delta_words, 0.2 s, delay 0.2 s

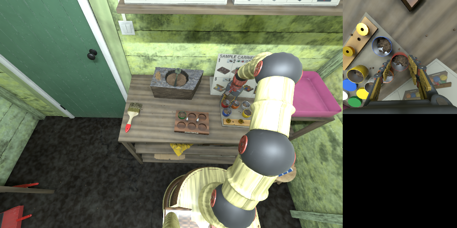R 395 864 599, 0 100 1, -68 -1 73, 53. Base. Head 2 60. Camera 1719, 0 87 50, 100 0 0

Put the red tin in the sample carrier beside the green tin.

R left 32 up 41 near 14 cw 4 close 14 B500500500
